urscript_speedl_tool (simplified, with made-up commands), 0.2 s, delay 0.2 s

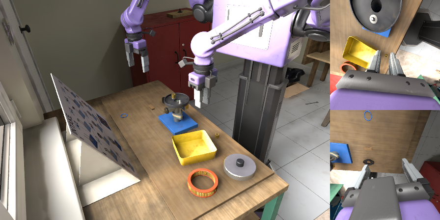R -146 414 1001, 0 100 0, -70 0 72, 94. L 110 457 734, 0 100 0, 80 0 60, 26. Base. Camera 606, -3 55 83, 100 6 0

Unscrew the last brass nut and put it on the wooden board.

right: speedl(in_tool([0.000, 0.000, 0.000, 0.00, 0.00, 0.00]), a=5)
right: rq_move(0)
left: speedl(in_tool([0.095, -0.090, -0.042, 0.02, 0.03, 1.74]), a=5)
left: rq_move(184)
set_base([0.000, 0.000, 0.00])
